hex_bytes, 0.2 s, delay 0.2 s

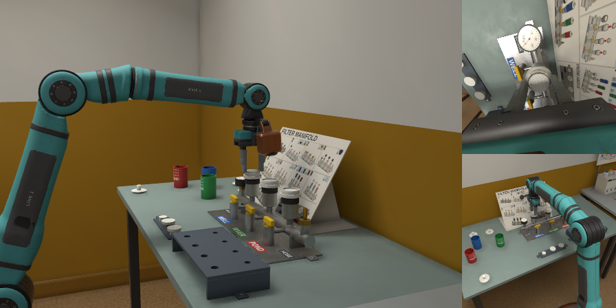R 68 280 1439, 0 100 0, 93 0 36, 47. Camera 439, 0 16 99, 100 0 0

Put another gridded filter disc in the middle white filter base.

7FC7E8760800800800797
